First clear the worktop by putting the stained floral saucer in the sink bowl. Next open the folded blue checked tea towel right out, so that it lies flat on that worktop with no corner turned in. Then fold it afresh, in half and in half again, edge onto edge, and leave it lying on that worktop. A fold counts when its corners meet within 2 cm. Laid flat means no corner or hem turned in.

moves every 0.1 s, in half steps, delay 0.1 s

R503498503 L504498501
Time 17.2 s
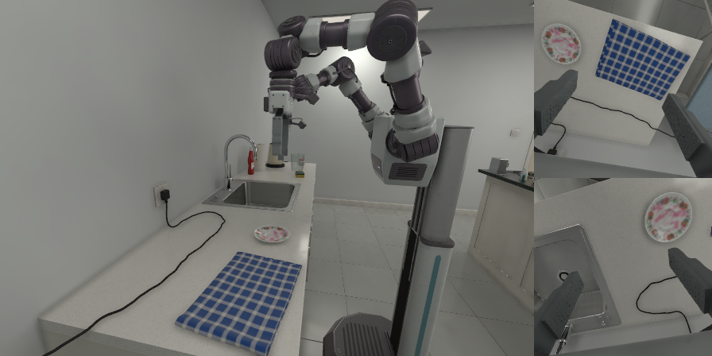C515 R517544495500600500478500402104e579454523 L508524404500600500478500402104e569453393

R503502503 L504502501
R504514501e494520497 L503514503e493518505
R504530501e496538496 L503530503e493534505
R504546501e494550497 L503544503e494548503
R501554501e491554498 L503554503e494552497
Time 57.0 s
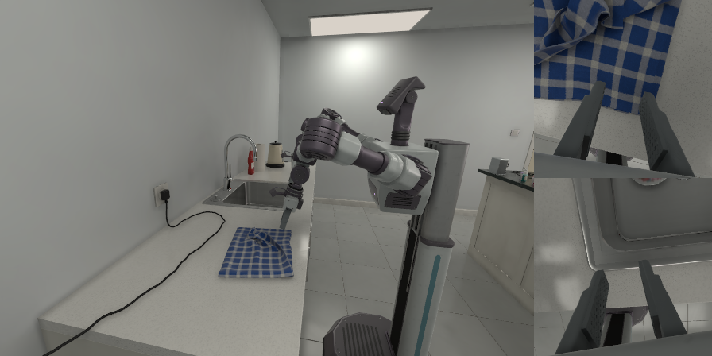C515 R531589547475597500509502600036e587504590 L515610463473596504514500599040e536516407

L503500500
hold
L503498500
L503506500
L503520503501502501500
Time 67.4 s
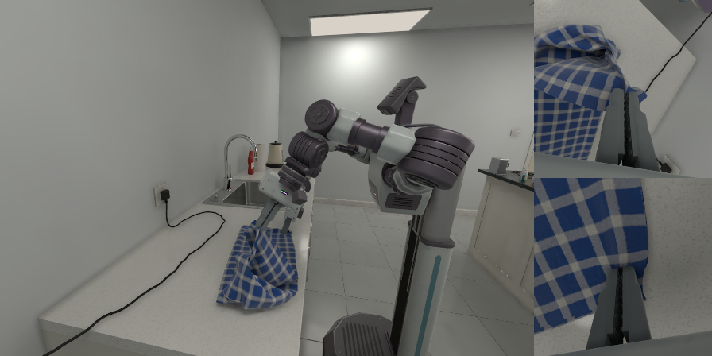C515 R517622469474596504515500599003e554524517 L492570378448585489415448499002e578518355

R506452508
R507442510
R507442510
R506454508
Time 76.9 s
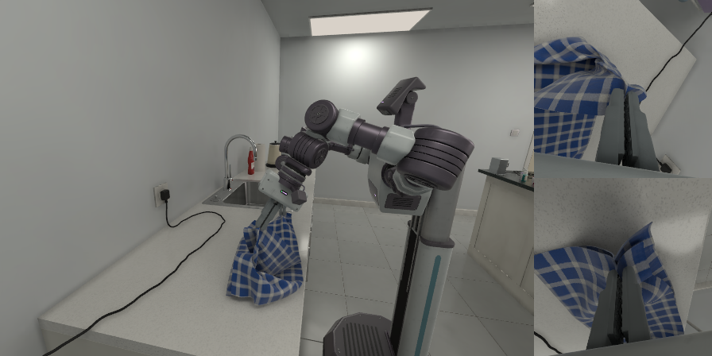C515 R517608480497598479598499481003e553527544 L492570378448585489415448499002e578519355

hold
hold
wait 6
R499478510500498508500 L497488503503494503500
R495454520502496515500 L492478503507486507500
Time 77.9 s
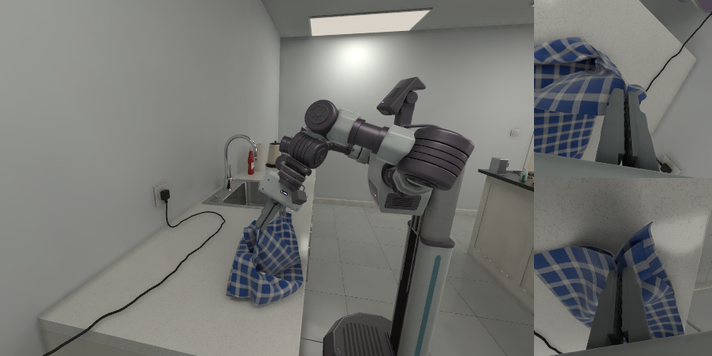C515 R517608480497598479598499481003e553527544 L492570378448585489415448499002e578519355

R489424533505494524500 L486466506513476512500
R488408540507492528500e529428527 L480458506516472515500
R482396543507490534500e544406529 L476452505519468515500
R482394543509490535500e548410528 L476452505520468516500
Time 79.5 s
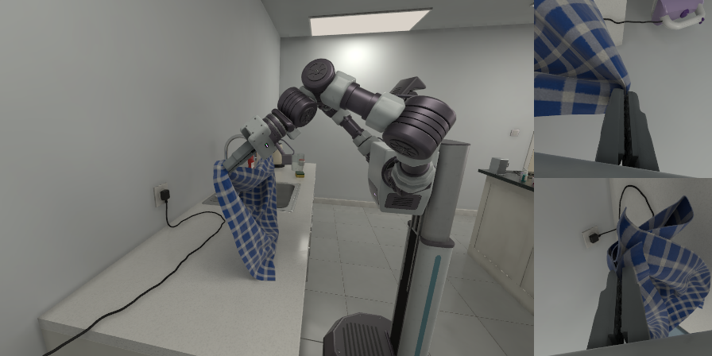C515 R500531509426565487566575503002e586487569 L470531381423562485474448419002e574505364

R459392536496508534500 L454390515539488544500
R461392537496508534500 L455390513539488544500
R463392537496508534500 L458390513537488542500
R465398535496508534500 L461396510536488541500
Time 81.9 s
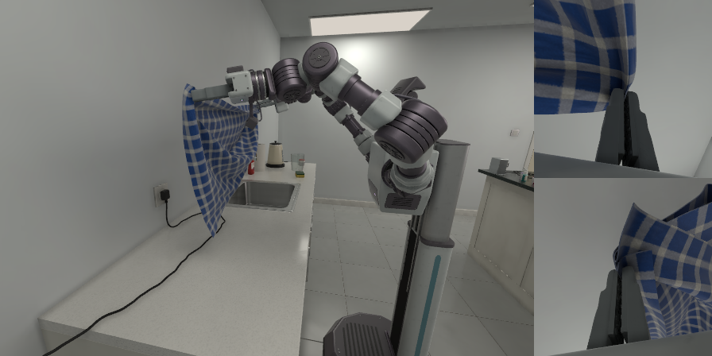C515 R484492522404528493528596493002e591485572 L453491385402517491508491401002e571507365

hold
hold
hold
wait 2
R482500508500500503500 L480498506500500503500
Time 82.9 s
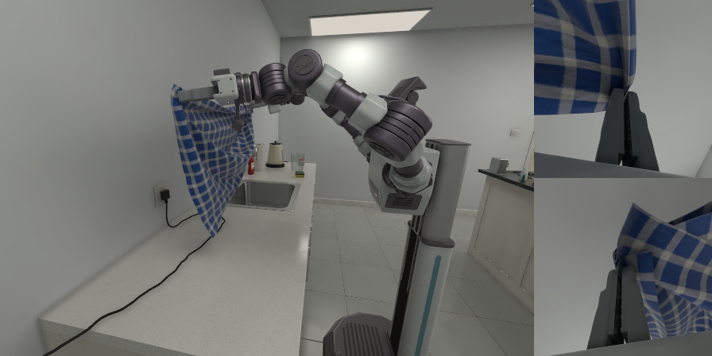C515 R476492524403524494525597494002e586488571 L444491387401514491508491401002e565507369

R402514524503504514500e446536470 L403514525499502513500
R433532517503502508500 L436534517
R465558511503502500500 L468556511500500500500
R500586503502500489500 L501584501501500493500
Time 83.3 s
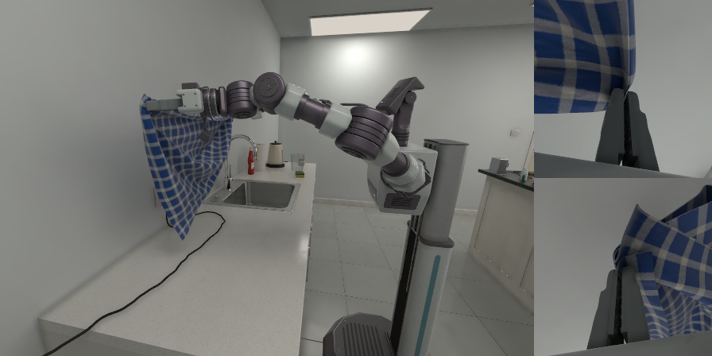C515 R454498528402518497518598496002e577494566 L423498392401508492507491401002e554509379

R522606496501498482500 L524604498501500487500
R538616494501498479500e491526522 L537618493501498482500e513534465
R544616491500498476500e494522519 L542616493502498477500e513524471
R551616492500498476500e494520516 L549616491502498474500e516522471
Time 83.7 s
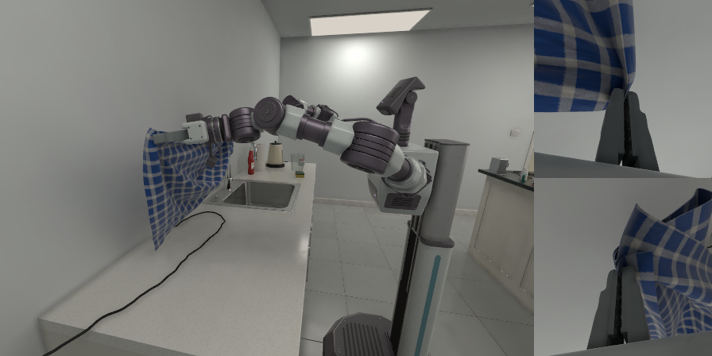C515 R458519527404529497529596497002e574500570 L427518391402517492507491401002e555516373

R556614489500498476500e494522516 L558612491503498473500
R562610489500500476500e493520510 L562608489502498472500
R567606486500500473500e493516505 L569606487502500469500
R574602487499504472500e491512498 L574602484500502467500
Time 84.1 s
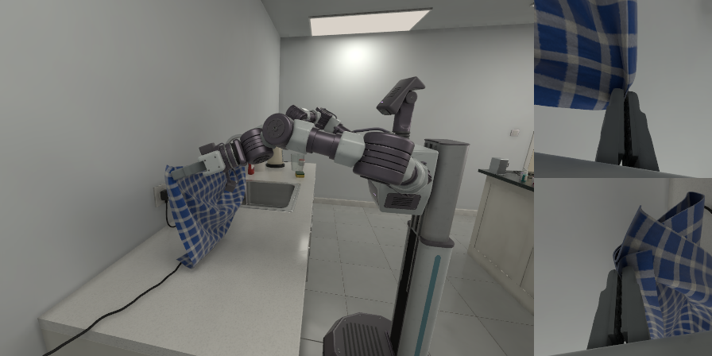C515 R469541525410544496544590498002e574504574 L438541388407535491507492401002e560521366

R580598484499506469500e490506491 L580598484501504466500
R584596482499508469500e487506485 L584596485501506466500
R586594484499508469500e484506479 L587596485500508465500
R586594484499508469500e481510480 L586594484500508465500
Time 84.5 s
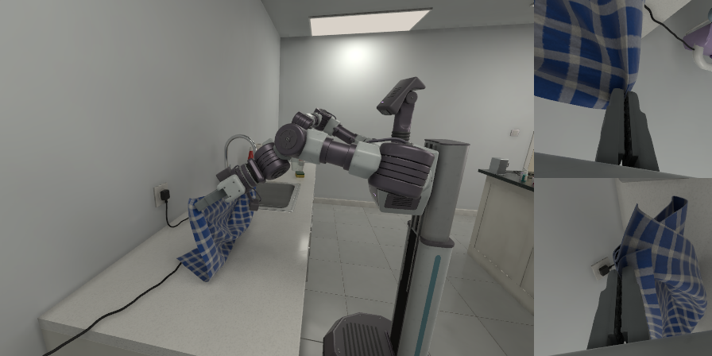C515 R484561522421561499561579495002e573505573 L453561385416555494502491400002e566525360

R586594484499508469500e479510478 L586592484500508465500
R587596482499508469500e478510474 L587592485500508465500
R587594482497508470500e484498467 L587594485500508465500
R588592484497510470500e483502465 L588592484500506465500
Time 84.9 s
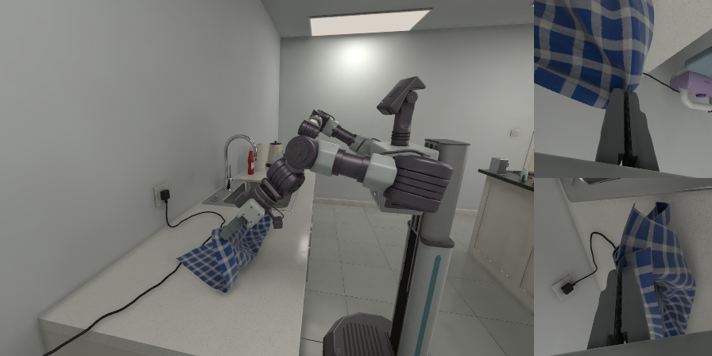C515 R499578519433574502574567491002e569506569 L468578382429571497495492400002e572530355

R590592482499510469500e476514467 L590592482500506465500
R590594482497508468500e471530473 L591590483500508465500
R587590482497508468500 L588588484501508466500
R586588484497506468500 L587584485501506466500
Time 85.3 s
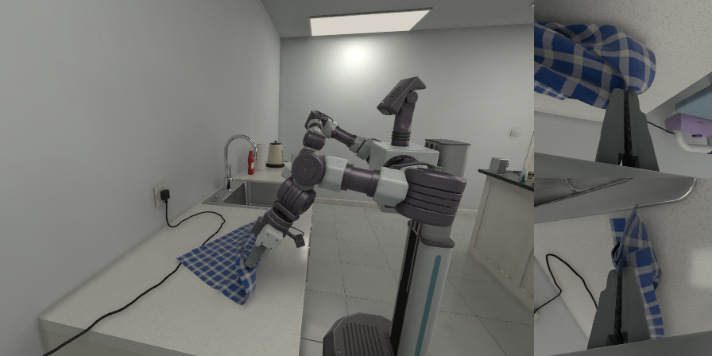C515 R518599514452588505586548485002e566508563 L487599378450587501488494401002e576535351

R580580484497506470500 L581576485500504467500
R569568487497504470500 L569560487499504469500
R558556488495502471500 L558546491497502473500
R544540491495500473500 L544530494498502479500
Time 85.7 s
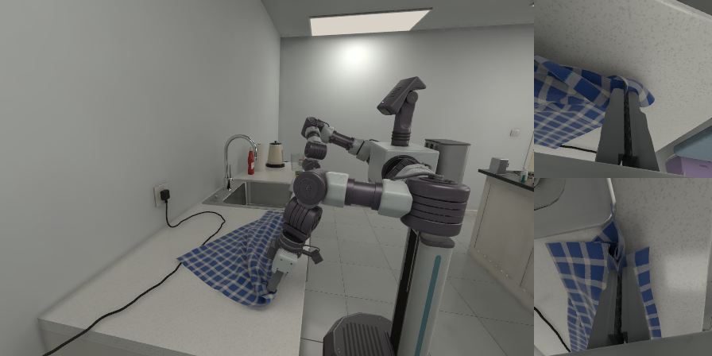C515 R533614511471596505594529481002e560516560 L502613375470595502484497401002e578539350

R532528494496500480500 L534520496498500485500
R520512496498500490500 L520508496500500492500
R510504498498500496500
hold
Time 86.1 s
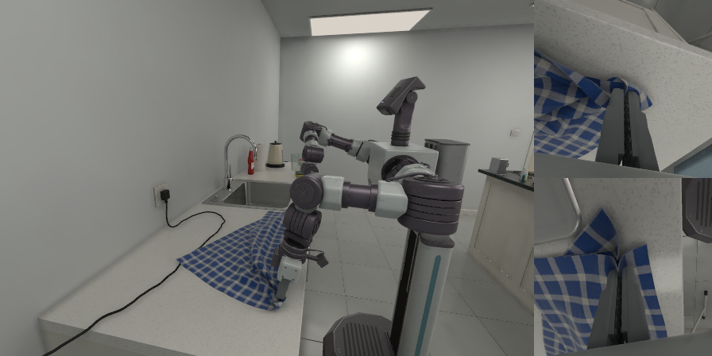C515 R538619510482598503596518480002e559521560 L507617374479598502484498401002e577540350

L503498503499500499500
hold
hold
hold
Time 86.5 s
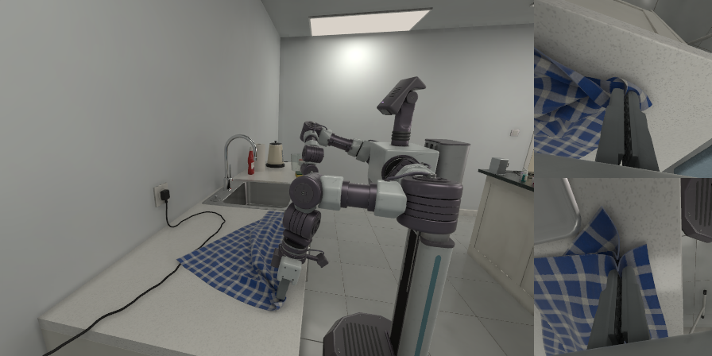C515 R538619510483598502596517480002e559522561 L507617374480598501484498401002e576539351

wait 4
R503498500500500500540
R503496500500500500540
R503494500500500500540
R501494501500500500537
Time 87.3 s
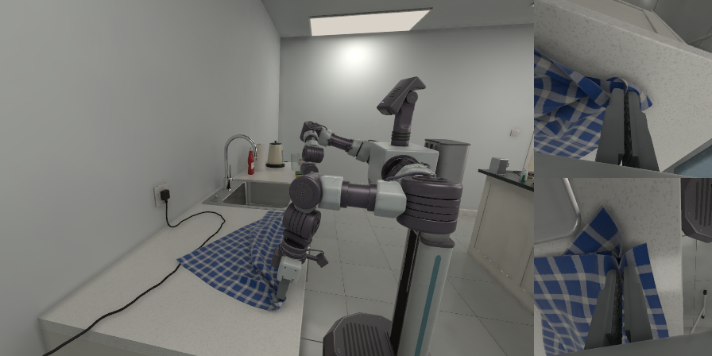C515 R538619510483598502596517480008e559521561 L507617374480598501484498401002e576539351

R503490503
R503484503
R504470501500498500500
R503458500503492500500e511466497
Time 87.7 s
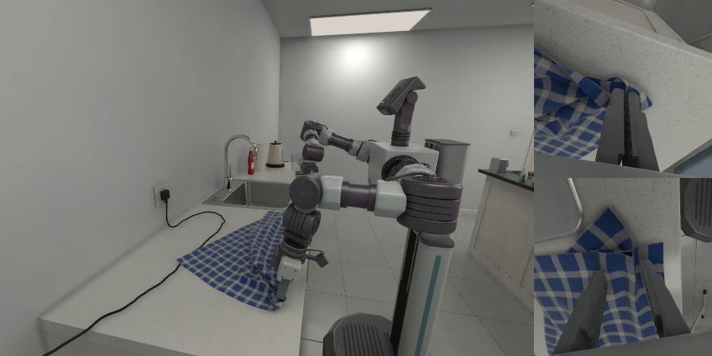C515 R538617510483598503596517480043e559520561 L507617374480598501484498401002e576539351

R503462497507472501500e509464490
R505474494511450500500e506472484
R507488493514432499500
R505496491517426499500
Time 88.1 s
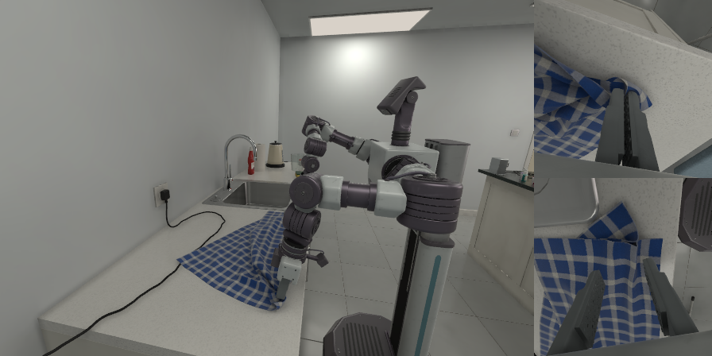C515 R538611509482598504598518498045e561514559 L507617374480598501484498401002e576539351

R505498491517422499500 L501496501
R505500491518420498500
R505498491517420499500
R505500491518420501500e499488477
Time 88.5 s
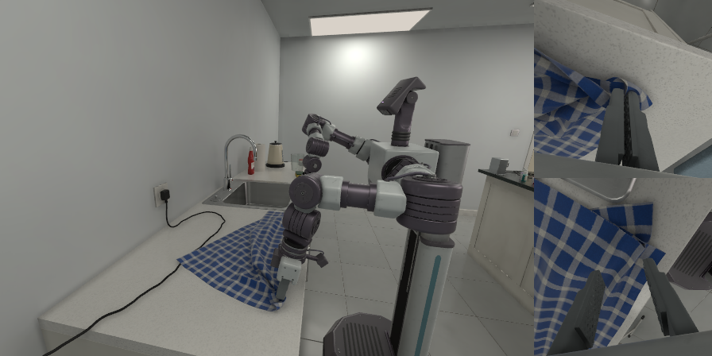C515 R539610508481598505589515543045e561512556 L507617374480598501484498401002e576539351

R505498491518420501500
R505498491517422499500
R505498491514432499500
R505500494513444501500
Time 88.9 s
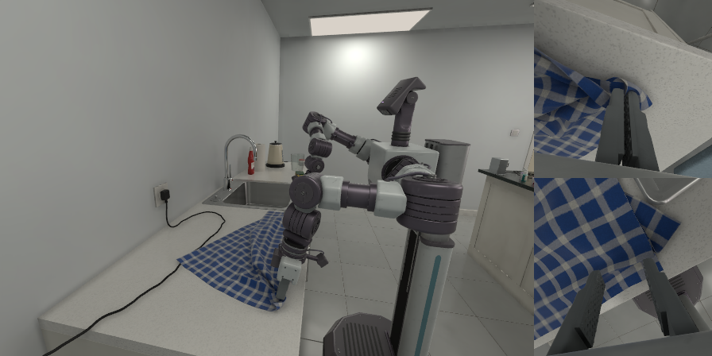C515 R539610505478597506547505588045e561510552 L507617374480598501484498401002e576539351

R504500496508468500500
R503498500503486500500
R501498501500498500500
hold
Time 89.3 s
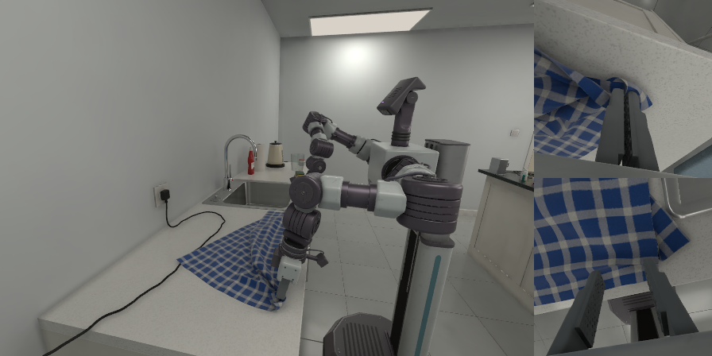C515 R540610504477597506522499598045e561510551 L507617374480598501484498401002e576539351

hold
R508514497500500503496
R513530495500500508500
R515544492502502510500
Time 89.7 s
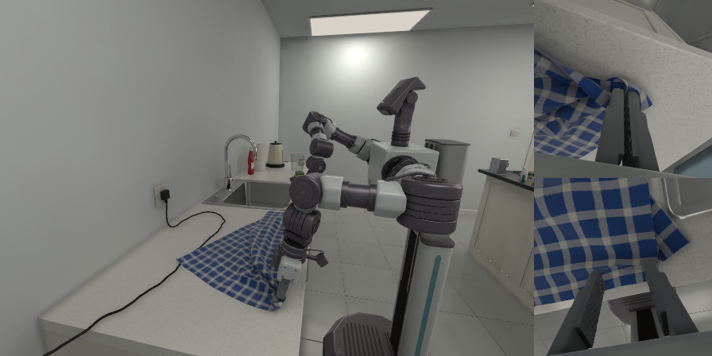C515 R540611504476597506522500598044e561510551 L507617374480598501484498401002e576539351

R513544495502502510500
R511536497
R506524500
Re497506492
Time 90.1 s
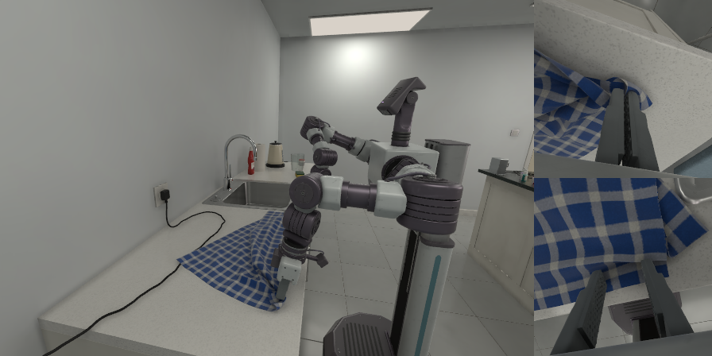C515 R542619503471595507523500597041e557516545 L507617374480598501484498401002e576539351

R503504503
hold
R503504503500500500500
hold
